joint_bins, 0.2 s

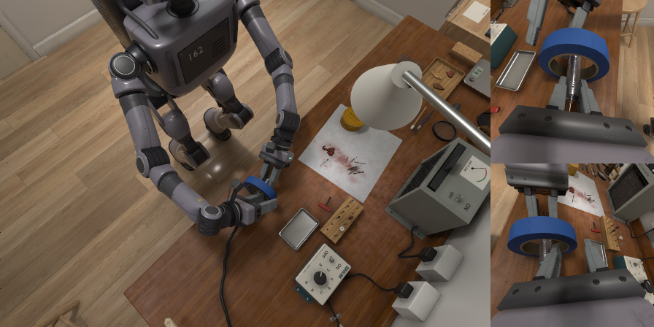R joints 63 27 -23 53 -91 86 -106, 630 -223 79, 27 81 -53, 81 11 58, 45. L joints 67 -10 -51 52 63 -56 133, 584 -167 40, 30 -73 -62, -94 -12 -31, 25. Torso joints 211. Camera 738 -443 913, -27 29 -92, 72 69 1

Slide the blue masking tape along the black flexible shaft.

126 126 127 134 127 125 133 122 128 128 128 128 128 128 128 0 128
